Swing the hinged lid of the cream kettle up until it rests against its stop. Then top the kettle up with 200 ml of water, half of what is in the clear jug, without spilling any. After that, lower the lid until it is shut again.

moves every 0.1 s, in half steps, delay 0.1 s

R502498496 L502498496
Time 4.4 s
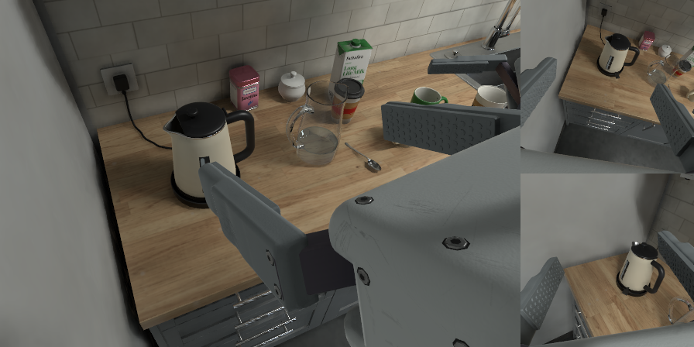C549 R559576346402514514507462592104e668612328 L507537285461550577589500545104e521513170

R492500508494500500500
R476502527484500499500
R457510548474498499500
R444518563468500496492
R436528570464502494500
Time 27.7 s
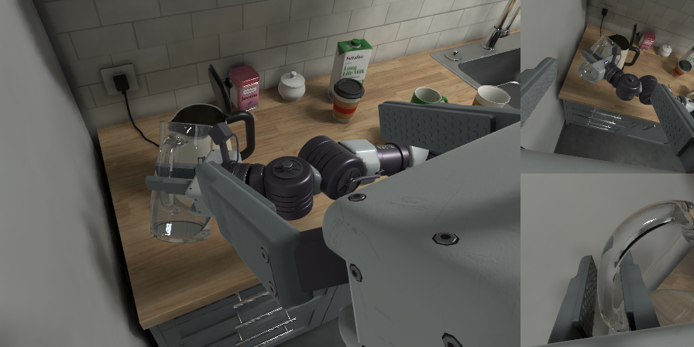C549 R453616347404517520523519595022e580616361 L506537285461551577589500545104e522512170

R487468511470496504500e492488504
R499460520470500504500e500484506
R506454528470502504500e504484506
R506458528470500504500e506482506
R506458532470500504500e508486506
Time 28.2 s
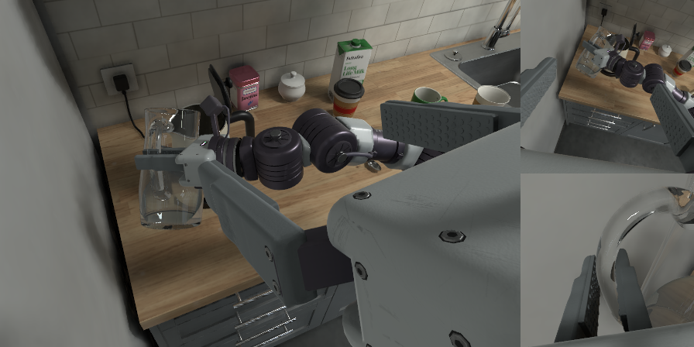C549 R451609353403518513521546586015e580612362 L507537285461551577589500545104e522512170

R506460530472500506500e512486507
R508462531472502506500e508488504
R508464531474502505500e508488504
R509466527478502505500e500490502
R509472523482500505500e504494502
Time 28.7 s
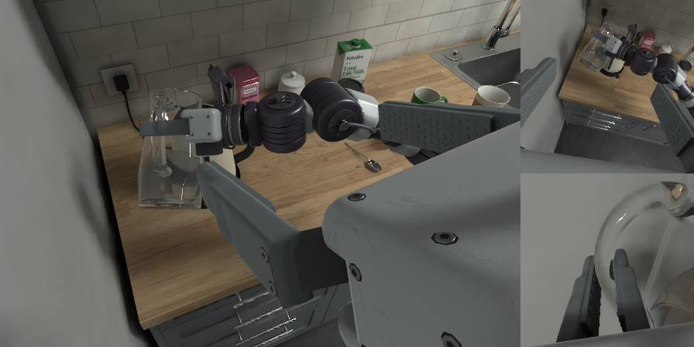C549 R452601362402517509518568571015e582609363 L506538285461551577589500545104e522512170

R507476518484500503500e498498500
R505478514488500503500e498498500
R504484504e496498500
Re498500500
R504490496500500500500
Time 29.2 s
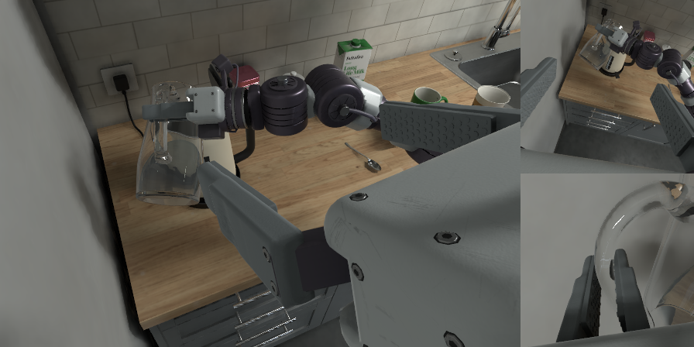C549 R453599365402516508517574565015e583608363 L506538285461551577589500545104e522513170

hold
hold
hold
hold
hold
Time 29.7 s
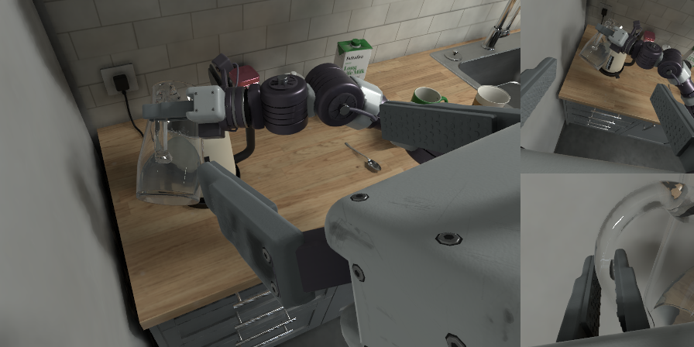C549 R453599365402516507517575564015e583608363 L506537285461551577589500545104e522513170

hold
hold
hold
hold
hold
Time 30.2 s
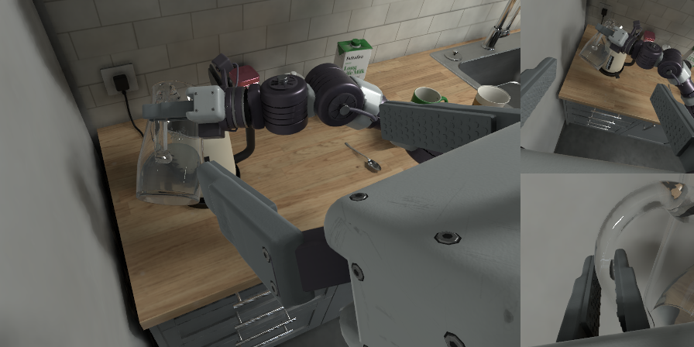C549 R453599365402516507517575564015e583608363 L506538285461551577589500545104e522513170

hold
hold
hold
hold
hold
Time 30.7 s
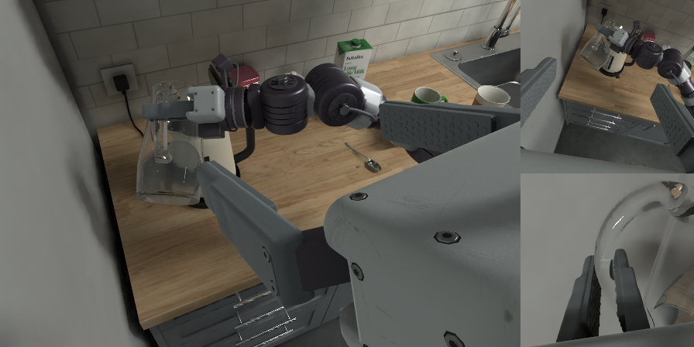C549 R453599365402516507517575564015e583608363 L506538285461551577589500545104e522513170

hold
hold
hold
R510484507488502501500
R517476519478504503500
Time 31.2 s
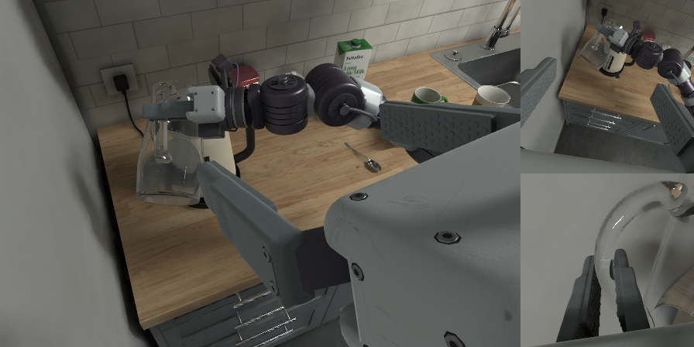C549 R453598366402516507517576562015e583608363 L506538285461551577589500545104e522513170

R521470525474506503500
R519472521478504501500
R513474517482502501500
R509478513486502501500
R506482508488502501500
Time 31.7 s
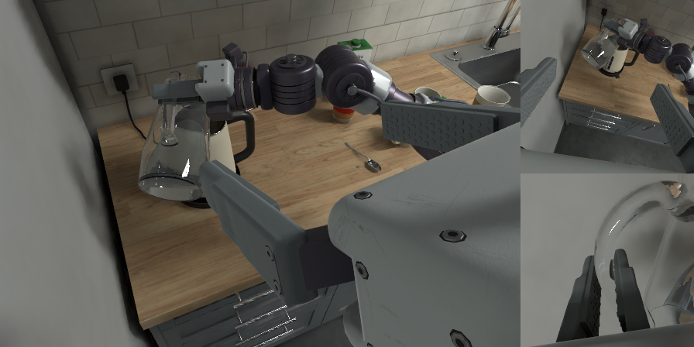C549 R456594372402517507518587546015e584606364 L507537285461551577589500545104e522513170

R504484506488502501500
R504486504492500502500
R504488500494500502500
R504488498496500502500
R504490498494500502500
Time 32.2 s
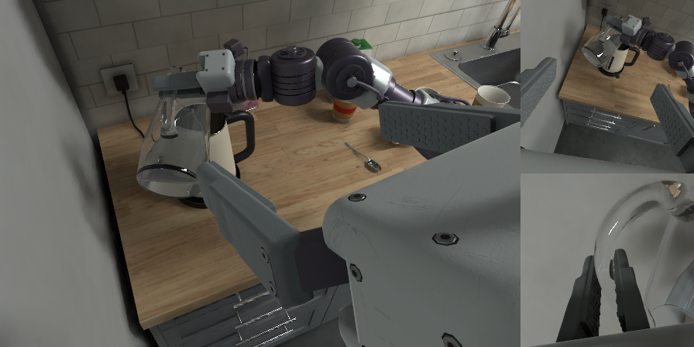C549 R456593374402517506518590540015e584605364 L506538285461551577589500545104e522513170

R504490500
R504490500494500500500
R504488500
R504488498494500502500
R504490498
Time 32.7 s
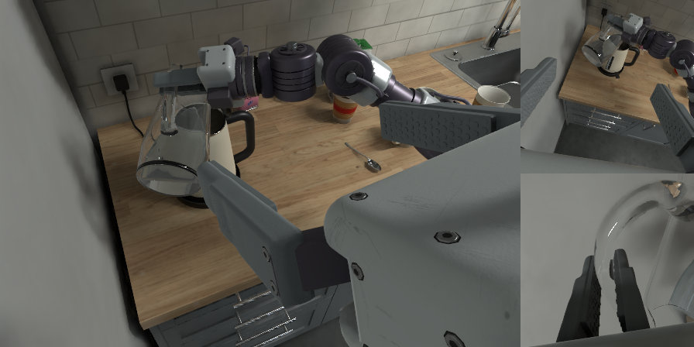C549 R456592376402517505517591537015e584605364 L506538285461551577589500545104e522513170

R504490498494500502500
R504488498
R504488498494500500500
R504490498
R504490500494500500500
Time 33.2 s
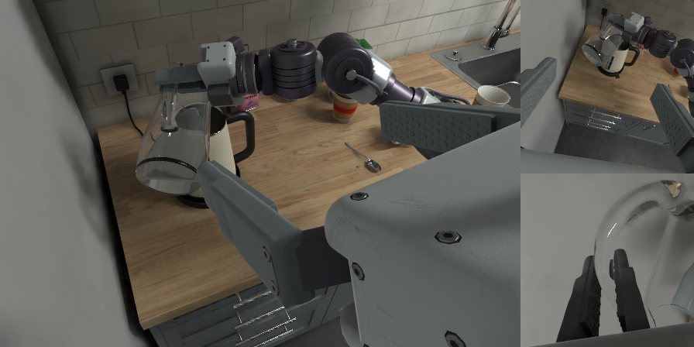C549 R456591377402517505517592534015e583605364 L506537285461551577589500545104e522513170

hold
R504490498496500502500
R504490498496500502500
R504490500494500502500
hold
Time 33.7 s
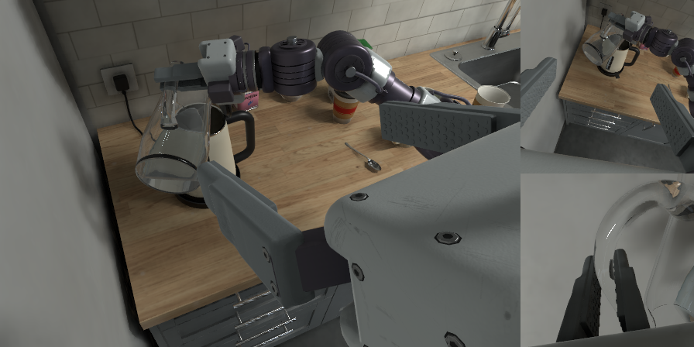C549 R456591378401516504517593532015e583604364 L506537285461551577589500545104e522513170

R504490498496502500500
R504490498496502500500
R504490498
R504490498496500502500
R504490498494500502500
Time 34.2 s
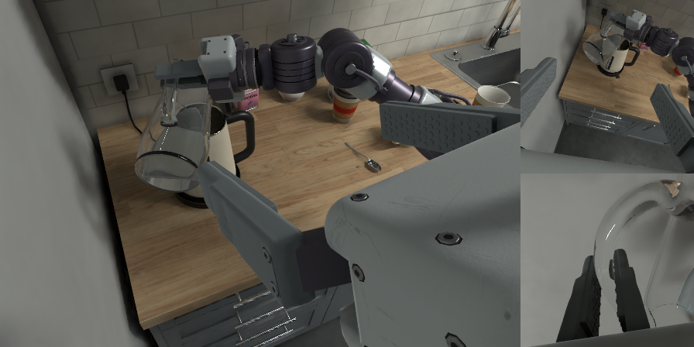C549 R456591379401516505517594530015e583604364 L506537285461551577589500545104e522513170

R504490498
R504490498496500500500
hold
R504492496496500500500
R502492496
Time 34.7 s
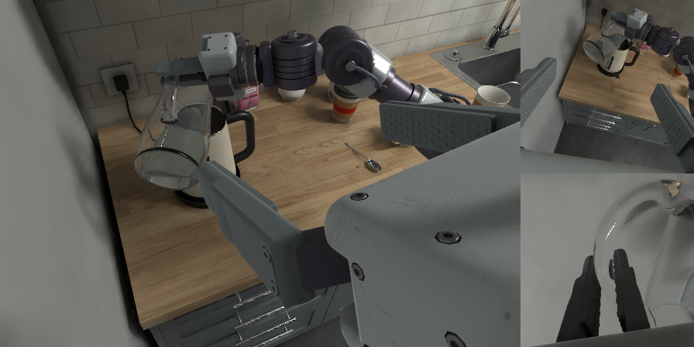C549 R457590379401517504517595528015e583604364 L506537285461551577589500545104e522513170

hold
R503496488504500500500
R503502476512500501500
R504508466520500499500
R502510460524500499500
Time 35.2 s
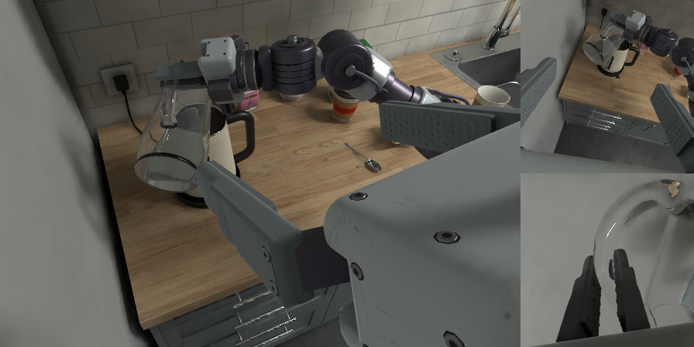C549 R456592376402516506517592535015e584605364 L506538285461551577589500545104e522513170

R500512458528500498500
R500514460528498498500
R502512464524498497500
R502508472518500499500
R503504478512500499500
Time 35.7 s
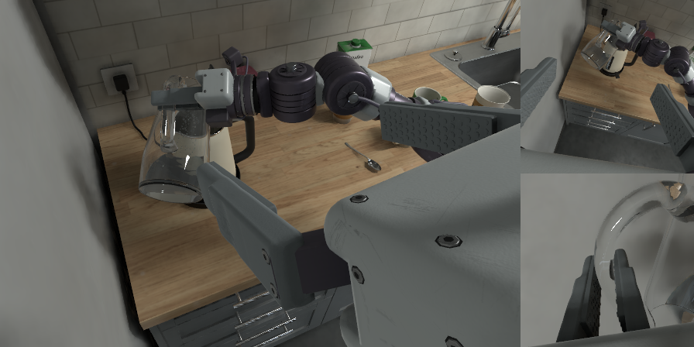C549 R456596368402516509519581555015e585607363 L506537285461551577589500545104e522513170

R503500484508498500500
R503494488506498500500
R502494492502500500500
hold
hold
